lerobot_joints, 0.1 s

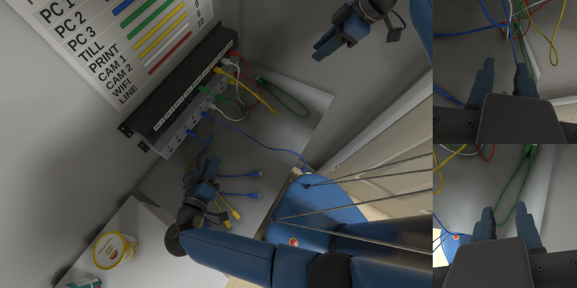R joints 20 -17 140 18 -99 -32, 383 -257 1041, 46 15 -87, 31 -95 0, 28. L joints 22 7 66 74 -89 -60, 492 149 911, 29 -92 -26, -59 -39 71, 28. Torso joints 789. Base. Camera 308 269 1464, 34 -29 -90, -81 -57 -13
{"right_j1.pos": 20.4, "right_j2.pos": -17.5, "right_j3.pos": 140.3, "right_j4.pos": 17.6, "right_j5.pos": -98.7, "right_j6.pos": -31.9, "right_grip.pos": 30, "left_j1.pos": 21.8, "left_j2.pos": 6.9, "left_j3.pos": 66.2, "left_j4.pos": 74.3, "left_j5.pos": -89.4, "left_j6.pos": -59.9, "left_grip.pos": 30, "t1.pos": 788.7, "forward.pos": 0.0, "left.pos": 0.0, "turn_left.pos": 0.0}

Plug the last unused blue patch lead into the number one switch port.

{"right_j1.pos": 20.3, "right_j2.pos": -17.5, "right_j3.pos": 140.3, "right_j4.pos": 17.5, "right_j5.pos": -98.7, "right_j6.pos": -31.8, "right_grip.pos": 30, "left_j1.pos": 19.9, "left_j2.pos": 8.1, "left_j3.pos": 68.1, "left_j4.pos": 67.0, "left_j5.pos": -93.8, "left_j6.pos": -70.2, "left_grip.pos": 30, "t1.pos": 788.7, "forward.pos": -0.1, "left.pos": 0.0, "turn_left.pos": 0.0}
